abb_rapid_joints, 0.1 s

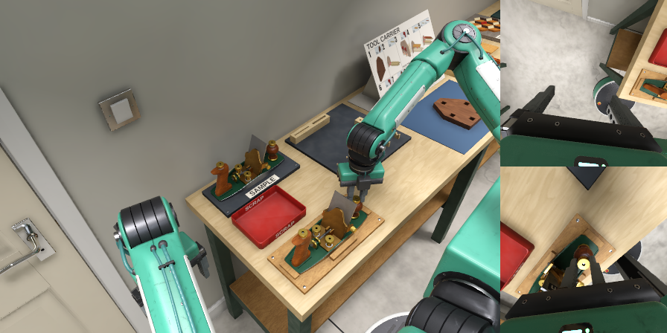R joints 121 21 -109 119 -67 71 131, 424 -20 95, 0 1 -100, -67 -75 0, 23. L joints 161 73 -139 98 110 -108 20, 463 528 260, 0 0 -100, 0 -100 0, 110. Torso joints 508. Base. Camera 90 627 894, 56 -46 -69, -69 -72 -9
T_ROB_R: MoveAbsJ [120.8,20.9,-108.9,119.2,-67.2,70.6,131.4], vmax, fine, tool0;
T_ROB_R: g_MoveTo 22.9;
T_ROB_L: MoveAbsJ [161.4,73.0,-138.5,98.1,110.1,-108.5,20.2], vmax, fine, tool0;
T_ROB_L: g_MoveTo 110.0;
Set_torso [507.9];
Set_base [0.0,0.0,0.0];

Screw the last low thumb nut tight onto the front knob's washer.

T_ROB_R: MoveAbsJ [122.6,20.2,-110.4,118.9,-65.3,69.3,146.4], vmax, fine, tool0;
T_ROB_R: g_MoveTo 0.0;
Set_base [-0.1,-0.1,0.0];
